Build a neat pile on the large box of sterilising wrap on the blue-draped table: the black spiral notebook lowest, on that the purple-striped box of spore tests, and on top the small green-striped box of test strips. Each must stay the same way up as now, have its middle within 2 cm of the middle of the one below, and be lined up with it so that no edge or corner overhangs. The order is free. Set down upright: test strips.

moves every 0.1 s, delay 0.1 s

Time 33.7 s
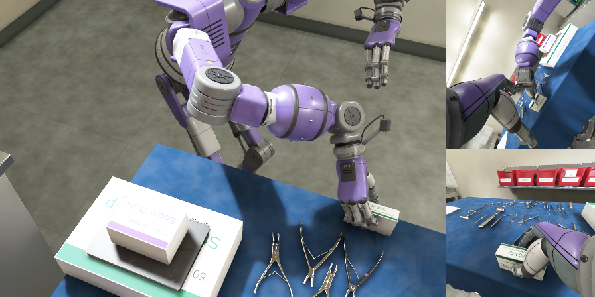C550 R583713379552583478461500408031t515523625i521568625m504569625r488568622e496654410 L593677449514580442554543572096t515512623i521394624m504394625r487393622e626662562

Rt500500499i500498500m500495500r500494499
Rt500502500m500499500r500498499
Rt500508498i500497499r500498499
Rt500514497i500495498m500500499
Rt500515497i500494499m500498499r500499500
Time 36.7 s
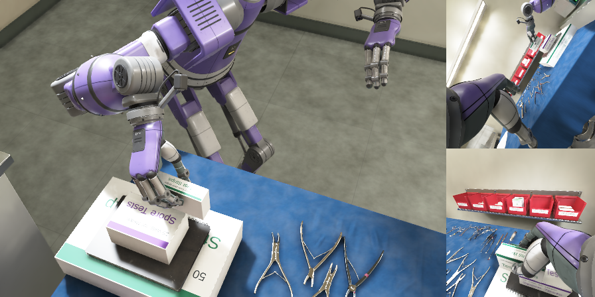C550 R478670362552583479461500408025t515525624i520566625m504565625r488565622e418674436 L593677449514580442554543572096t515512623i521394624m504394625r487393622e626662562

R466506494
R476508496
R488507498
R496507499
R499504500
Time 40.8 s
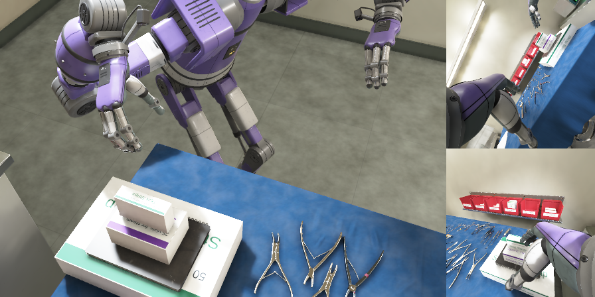C550 R465656391552583480465500406086t515496625i521597626m504597625r488597622e414681443 L593677449514580442554543572096t515512623i521394624m504394625r487393622e626662562

hold
hold
hold
hold
hold
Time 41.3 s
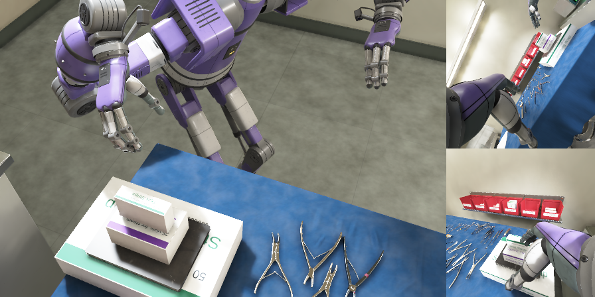C550 R465657391552583480465500406086t515496625i521597626m504597625r488597622e414681443 L593677449514580442554543572096t515512623i521394624m504394625r487393622e626662562

done
